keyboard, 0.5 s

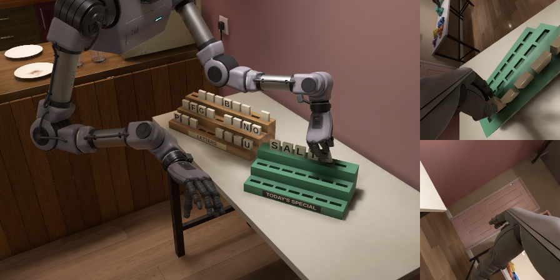R -49 751 893, 12 79 -60, 70 -49 -51, 96, tips 15 -12 123, 26 105 124, 5 106 125, -16 106 122, -40 102 103. L 333 816 1251, 42 90 10, 49 -32 81, 7, tips 15 -35 125, 21 -58 126, 5 -57 125, -12 -43 56, -28 -40 50. Base. Camera 965, -2 52 86, 100 4 0

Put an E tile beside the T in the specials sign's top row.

L> d7 f8 w4 k4 q2 j10 x7
